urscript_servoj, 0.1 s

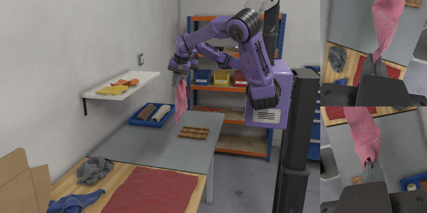R joints 91 55 114 118 -49 -99 10, 460 -112 386, 25 43 -87, 97 -11 22, 2. L joints 166 20 37 111 -11 -59 -29, 460 66 410, 27 -24 -93, -96 -5 -27, 6. Torso joints 805. Base. Camera 148 1323 732, 28 -90 -32, -96 -29 -3
servoj([1.5895, 0.9642, 1.9981, 2.0661, -0.8591, -1.7306, 0.1660]) # right
rq_move(249) # right
servoj([2.9043, 0.3568, 0.6458, 1.9441, -0.1941, -1.0297, -0.5044]) # left
rq_move(240) # left
set_torso([0.805])
set_base([0.000, 0.000, 0.0000])

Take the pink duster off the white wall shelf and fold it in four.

servoj([1.5889, 0.9653, 1.9980, 2.0680, -0.8597, -1.7296, 0.1676]) # right
rq_move(255) # right
servoj([2.8049, 0.4652, 0.7632, 1.9448, -0.3557, -1.1072, -0.3465]) # left
rq_move(246) # left
set_base([0.000, 0.000, 0.0003])
